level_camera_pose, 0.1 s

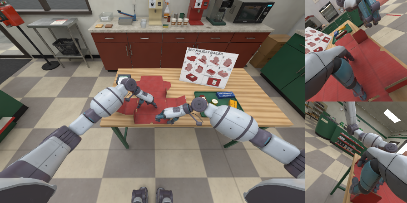R 68 640 330, -40 92 0, -92 -40 -1, 28, tips 24 24 133, 24 92 135, 8 54 93. L -41 697 492, 0 100 0, -100 0 0, 86, tips 21 15 152, 21 -129 153, 9 -55 93. Base. Head 0 52. Camera 715, 0 79 62, 100 0 0
R517660333460592500408460499028t500500500i500500500m500500500 L490674373500600500400500500086t500500500i500500500m500500500 B500500500 E500500

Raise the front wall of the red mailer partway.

R517660334460592500408460499028i500500501 L490677373499600500400499500084t501497501i501496499m500500501
